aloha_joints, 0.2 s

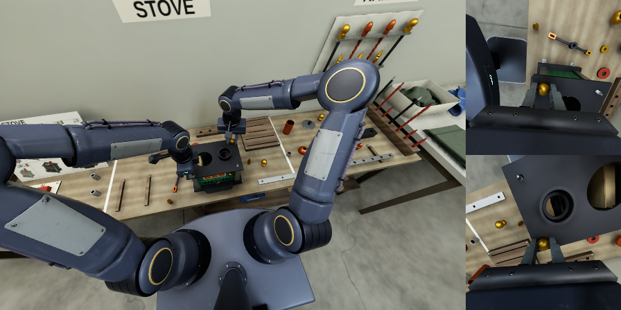R joints 0 37 26 98 -39 63 -121, 460 -95 198, 0 0 -100, 23 97 0, 25. L joints -14 22 15 121 -30 52 141, 340 94 197, 0 0 -100, 100 2 0, 25. Torso joints 478. Base. Camera 40 -14 758, 52 -11 -85, -20 -98 0
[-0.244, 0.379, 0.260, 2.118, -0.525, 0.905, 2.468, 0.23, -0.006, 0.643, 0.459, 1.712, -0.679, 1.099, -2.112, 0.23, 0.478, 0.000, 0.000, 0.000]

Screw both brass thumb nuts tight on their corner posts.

[-0.186, 0.386, 0.330, 2.119, -0.556, 0.917, 2.088, 0.00, -0.069, 0.628, 0.369, 1.710, -0.624, 1.073, -1.733, 0.00, 0.478, 0.000, 0.000, 0.000]
